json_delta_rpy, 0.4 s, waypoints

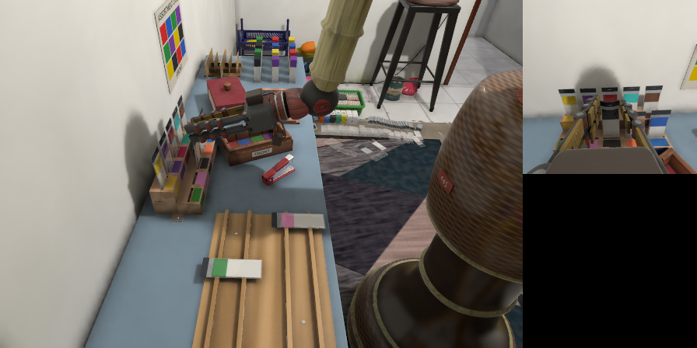R 749 -107 141, 96 -2 -28, -3 -100 -1, 39. Camera 611 536 553, -1 -76 -65, -100 1 0

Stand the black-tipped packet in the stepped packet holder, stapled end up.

{"arm": {"position": {"x": -0.5, "y": -0.1, "z": -11.1}, "rotation": {"roll": 0.0, "pitch": 0.1, "yaw": 0.0}, "grip": 0.29}}
